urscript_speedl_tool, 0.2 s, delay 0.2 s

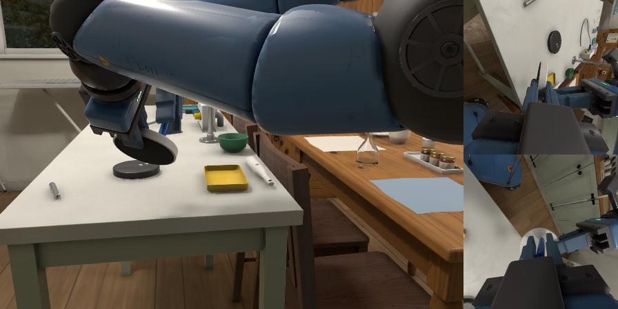R -98 112 619, 4 72 -69, -16 -67 -72, 23. L -141 123 575, -3 65 76, 22 -74 64, 15. Camera 266, 0 26 97, 100 0 0

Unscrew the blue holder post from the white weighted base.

speedl(in_tool([0.003, -0.004, 0.002, 0.29, -0.01, -1.07]), a=5) # right
rq_move(255) # right
speedl(in_tool([0.000, 0.000, 0.000, 0.00, 0.00, 0.00]), a=5) # left
rq_move(255) # left
